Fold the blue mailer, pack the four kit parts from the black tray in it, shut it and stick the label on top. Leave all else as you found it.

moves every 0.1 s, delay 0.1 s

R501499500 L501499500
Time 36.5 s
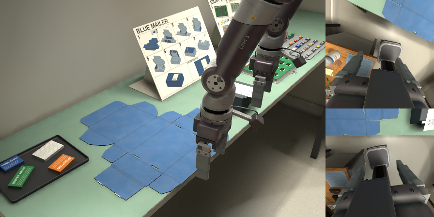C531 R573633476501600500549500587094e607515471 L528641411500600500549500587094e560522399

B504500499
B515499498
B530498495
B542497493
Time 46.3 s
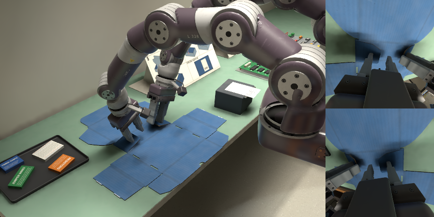C531 R493673502476593472561537570040e547563506 L477672484525593529559462571040e503567443

R505492505502500499500 L497491495498500502500
R509486509504500497500 L493485491496500504500
R514486513508500493500 L489486486492500507500
R517490517512500489500 L486490482488500510500
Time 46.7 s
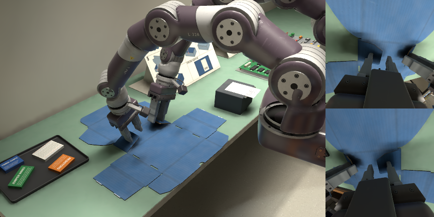C531 R495671504478594475562533571040e547560506 L476670482522594526561466572040e504564443

R516495519514500488500 L485494482486500511500
R515498518514500488500 L485498483486500512500
R512500514511500490500 L489500487488500510500
R509500510508500493500 L493500491492500507500
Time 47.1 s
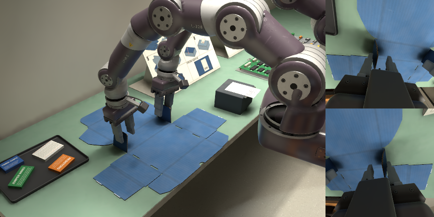C531 R501668511494600493566510575040e546555504 L469667474507599508564490576040e506559444

R505500505 L497500495496500503500
R502499502502500499500
L501499500
hold
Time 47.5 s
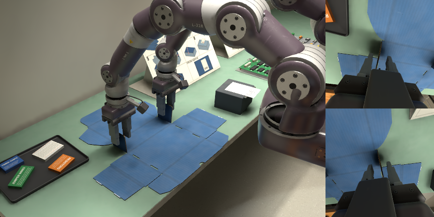C531 R503669514500600500566500575040e546556503 L467668472501600500564499577040e507559446

hold
R501500499500501500460 L501499500500501501460
R502500499 L500499500
hold
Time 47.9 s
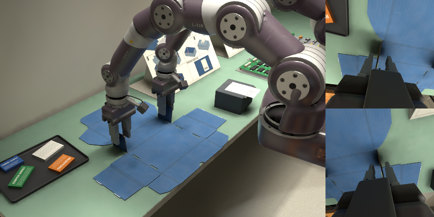C531 R503669514500600500566499575016e545556503 L467668472500600500565500576022e507559446

R501498501 L500499501
R497498504500499501500 L498498502500499501500
R491497507500498501500 L495497504500497501500
R485498512500496500500 L492498506500495500500
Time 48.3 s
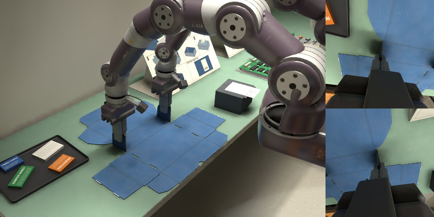C531 R502669515500600500565500576006e545556503 L466667472500600500564500577006e507559446

R480499516500495500500 L489498508500494500500
R478499517500494500500 L488499509500493500500
R479498516500494501500 L489499509500493501500
R484499513500496501500 L492498507500494501500
